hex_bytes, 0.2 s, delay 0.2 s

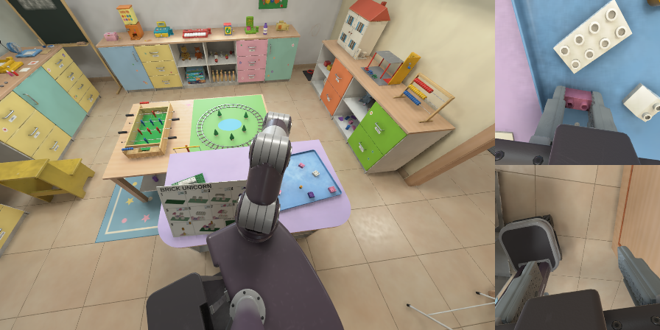R 528 642 -302, 0 100 0, 42 0 -91, 94. L 114 869 477, 0 100 -1, 100 0 -1, 30. Base. Head 65 56. Camera 1673, 0 83 56, 100 0 0

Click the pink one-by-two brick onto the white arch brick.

80080080080080080000081B7C36FD800800800FC2800800800800800
